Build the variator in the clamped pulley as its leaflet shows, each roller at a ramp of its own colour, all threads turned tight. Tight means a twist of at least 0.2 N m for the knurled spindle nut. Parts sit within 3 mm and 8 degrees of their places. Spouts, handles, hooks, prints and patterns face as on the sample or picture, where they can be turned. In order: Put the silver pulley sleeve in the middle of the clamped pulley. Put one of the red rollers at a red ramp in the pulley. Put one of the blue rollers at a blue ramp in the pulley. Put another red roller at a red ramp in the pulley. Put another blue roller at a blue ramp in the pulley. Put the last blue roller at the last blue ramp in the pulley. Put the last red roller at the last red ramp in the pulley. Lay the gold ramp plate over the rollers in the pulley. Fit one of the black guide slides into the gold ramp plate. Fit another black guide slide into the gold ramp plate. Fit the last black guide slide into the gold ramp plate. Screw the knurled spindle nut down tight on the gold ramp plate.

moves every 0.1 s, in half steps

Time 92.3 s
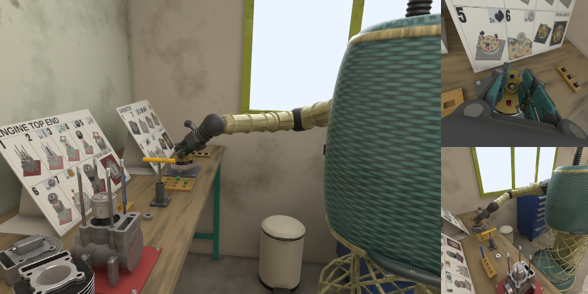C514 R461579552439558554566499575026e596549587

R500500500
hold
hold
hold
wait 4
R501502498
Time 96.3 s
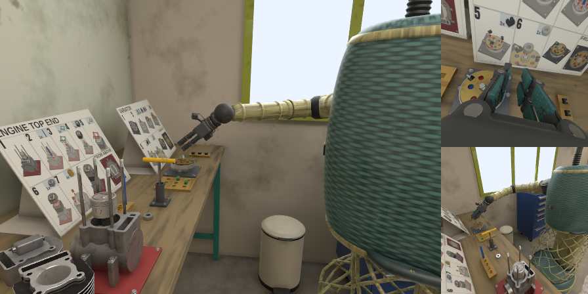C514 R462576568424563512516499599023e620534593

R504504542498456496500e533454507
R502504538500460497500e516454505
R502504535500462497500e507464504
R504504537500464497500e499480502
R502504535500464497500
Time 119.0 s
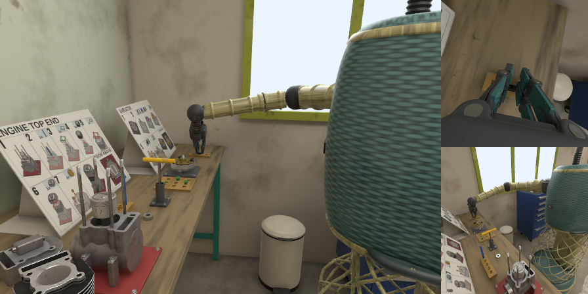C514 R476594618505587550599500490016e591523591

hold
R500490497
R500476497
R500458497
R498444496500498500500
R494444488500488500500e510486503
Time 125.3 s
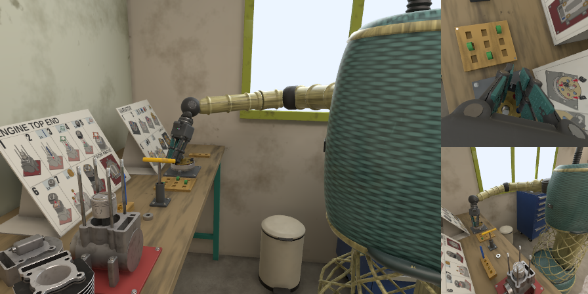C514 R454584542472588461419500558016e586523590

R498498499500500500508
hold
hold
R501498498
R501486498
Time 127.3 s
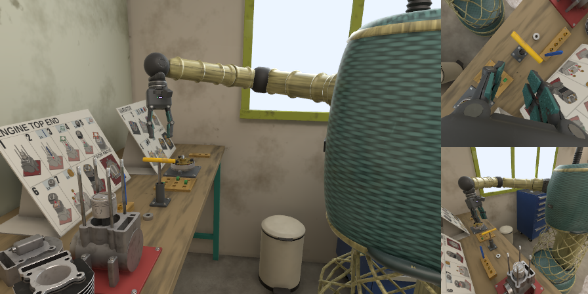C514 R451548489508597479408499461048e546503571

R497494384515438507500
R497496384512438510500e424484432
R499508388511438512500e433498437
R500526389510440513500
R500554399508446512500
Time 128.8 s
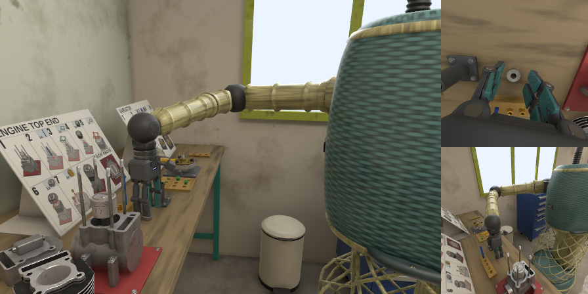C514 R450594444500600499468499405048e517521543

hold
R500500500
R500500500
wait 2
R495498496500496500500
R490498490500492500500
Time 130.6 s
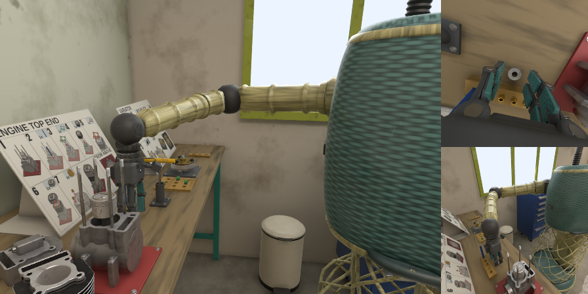C514 R441593436500600499490499400048e510522533

hold
R501504498
R500508500
R498516499
R498520499
R501520498
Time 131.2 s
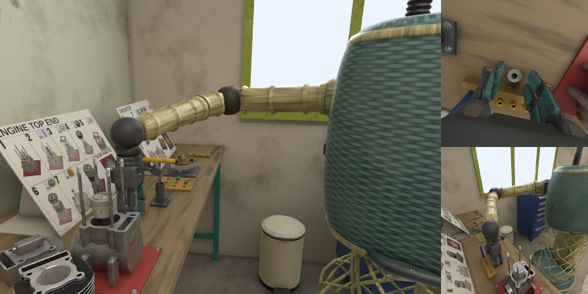C514 R441596436500600499490499400048e510523533

R500516500
R500508500
R500502500500500500472
hold
hold
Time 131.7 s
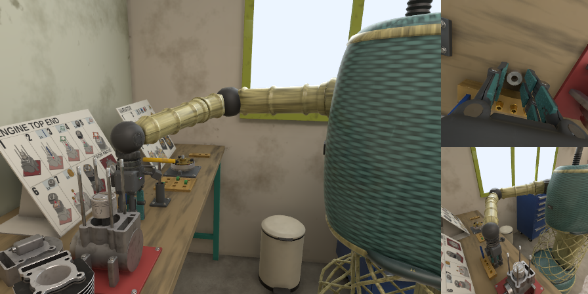C514 R441598436500600499490499400027e510524533

hold
R500498500
R500486500
R501470498500500500490
R501442498e499476502
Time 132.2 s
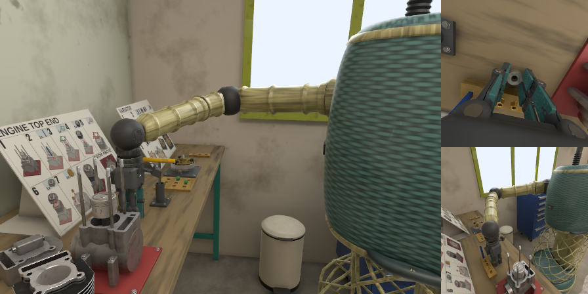C514 R441595436500600499490499400027e510522533

R500418500
R499400502
R500390503
R504390514e508446512
R506392531e516446521
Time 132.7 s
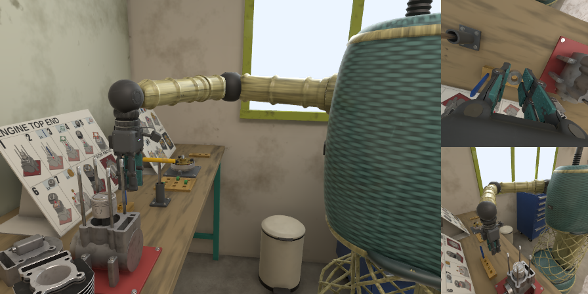C514 R441568437499600499490499400026e511509535

R510398554e528448536
R513408575e541456551
R517434594e549468560
R518462608501498498500e558488571
R519486613
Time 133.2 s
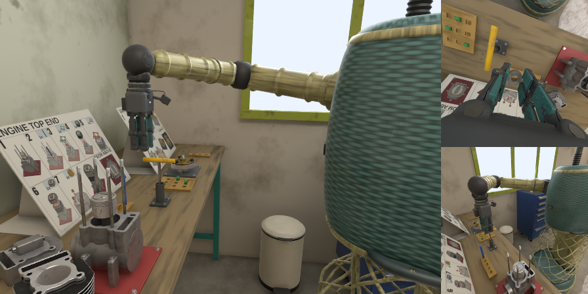C514 R445548459499600499491499400026e523499550

R519498613
R519504613
R519502613500498500500e569512564
R519502613e568514558
R519504613e566510552
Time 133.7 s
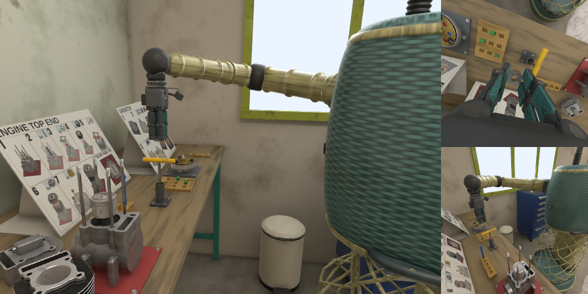C514 R450548490499600499492499400026e542501568

R520504612
R520502612
R519504613
R519504613e566512539
R519504613500498500500
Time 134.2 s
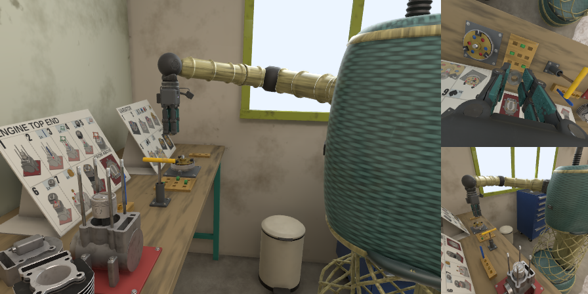C514 R456549521500600499492499400026e561503580

R518506610
R519518603
R518538592
R512566574e536530516
R508584553e522538511
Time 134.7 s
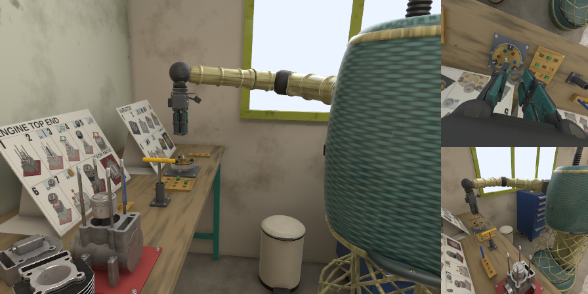C514 R461558548500600498493498400026e575507586

R504590529e515538507
R503584513e506534505
R500562503e500526500
R498538499502500501500e500514500
R500516497e500506500
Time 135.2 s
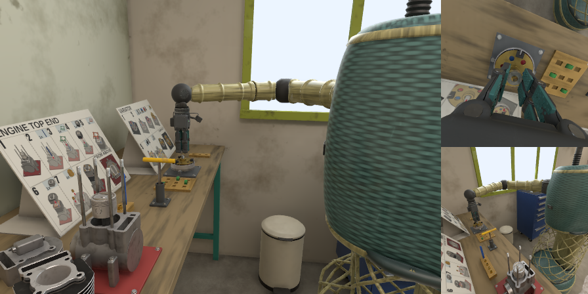C514 R461577553500600499493499400026e576515587

Re500502500
R501498498
hold
hold
hold
hold
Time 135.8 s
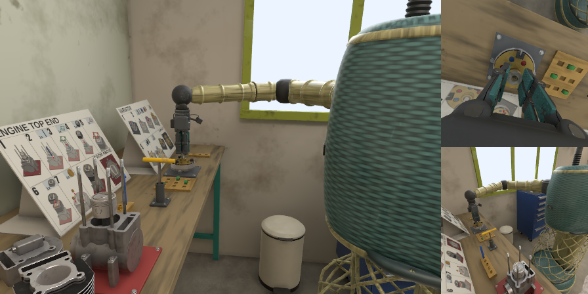C514 R462578552500600499493499400026e577515587

R500500500
hold
R500502500
R500504500
R498506499
R498506499
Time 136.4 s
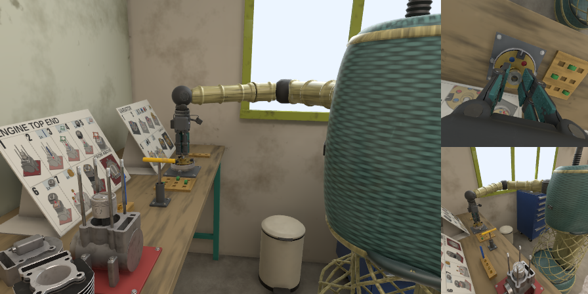C514 R462579553500600499493499400026e577516587

R500508500
R500506500
R500506500
R498508499
R498508499
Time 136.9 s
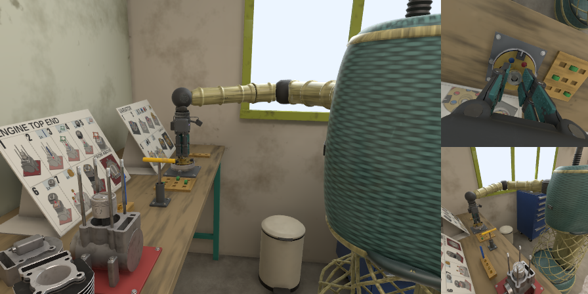C514 R462581553500600499493499400026e577516587

R500500500
hold
hold
hold
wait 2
R500500500500516500504
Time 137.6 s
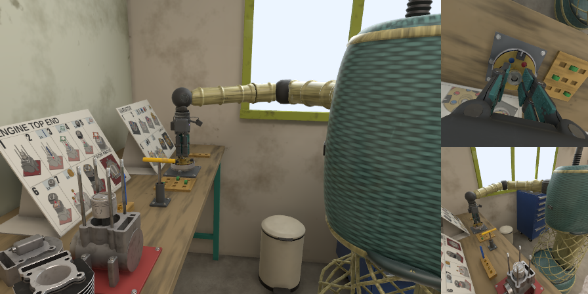C514 R462581553500600499493499400026e577516587

R500500500500538500500
R500500500500568500500
R500500500501590498500e500500500
R500500500501600498500
R500500500500602497500
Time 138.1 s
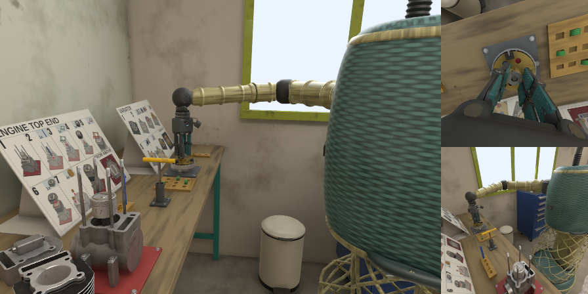C514 R462581553499600499433499426027e577516587

R500500500500602497500
R500500500500602497500e498510499
R500500500500604497500
R500500500500604497500
R500500500501602496500e494500498
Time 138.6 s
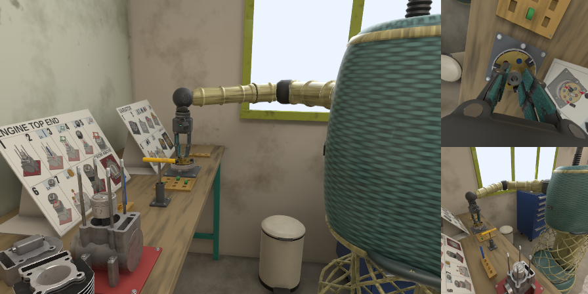C514 R462581552498600499401498513027e577516587

R500500500499602494500
R500500500498602496500e494504498
R500500500497602497500
R500500500498602499500
R500500500500602497500
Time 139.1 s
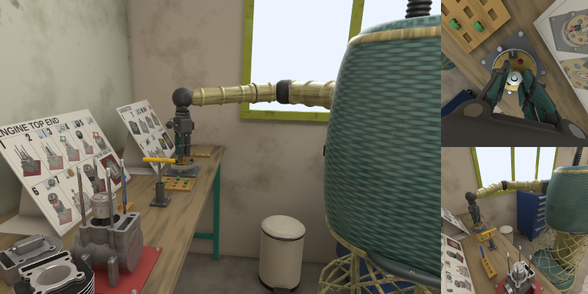C514 R462581553499600500455500589027e577516587

R500500500498604496500e498508499
R500500500498604499500
R500500500498602499500
R500500500498602499500e500506500
R500500500500602500500
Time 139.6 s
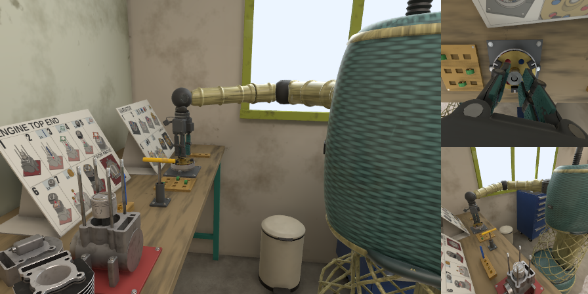C514 R462581553500600499548501588027e577517587

R500500500500602500500
R500500500500602497500e500500500
R500500500500602497500
R500500500500602497500e500502500
R500500500500602497500
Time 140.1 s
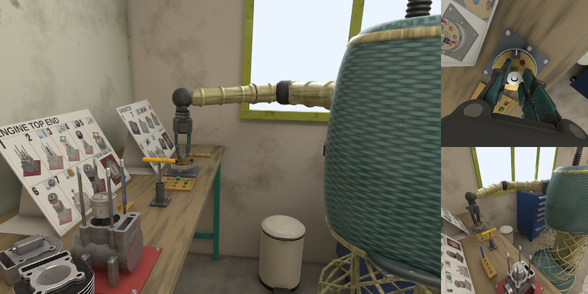C514 R462581553499600499599501510027e577517587

R500500500500604497500e500502500
R500500500500604497500
R500500500500602497500e494502498
R500500500498584496500
R500498500498560496500
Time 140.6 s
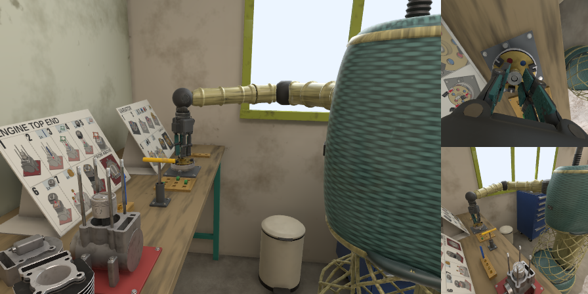C514 R462581553499600500569501427027e577517587

R498498499498532499500
R498498499498512499500
hold
hold
R500498500500482500512
